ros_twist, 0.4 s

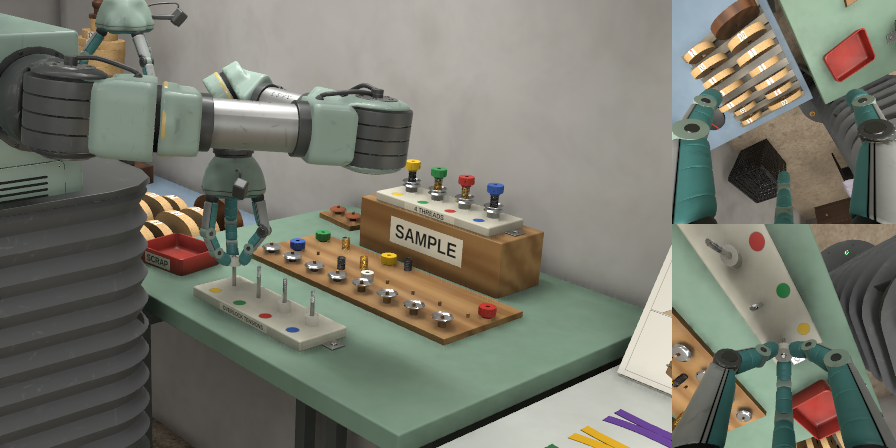R 348 -127 64, -5 -8 -100, -50 87 -5, 13, tips 0 -16 146, 13 7 146, -11 6 146. L 382 232 260, 0 0 -100, 0 -100 0, 142, tips 0 82 147, 71 -41 147, -71 -41 147. Base. Camera -493 -1268 559, 64 70 -30, 75 -66 4

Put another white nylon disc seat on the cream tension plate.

right_twist: {linear: {x: 0.000, y: -0.004, z: -0.005}, angular: {x: 0.00, y: 0.00, z: 0.00}}
right_gripper: {position: 0.000}
right_thumb: {thumb_x: 0.000, thumb_y: -0.008, thumb_z: 0.004}
right_index: {index_x: 0.012, index_y: 0.005, index_z: 0.009}
right_middle: {middle_x: -0.012, middle_y: 0.004, middle_z: 0.008}
left_twist: {linear: {x: 0.000, y: 0.000, z: 0.000}, angular: {x: 0.00, y: 0.00, z: 0.00}}
left_gripper: {position: 0.142}
left_thumb: {thumb_x: 0.000, thumb_y: 0.000, thumb_z: 0.000}
left_index: {index_x: 0.000, index_y: 0.000, index_z: 0.000}
left_middle: {middle_x: 0.000, middle_y: 0.000, middle_z: 0.000}
cmd_vel: {linear: {x: 0.000, y: 0.000}, angular: {z: 0.000}}
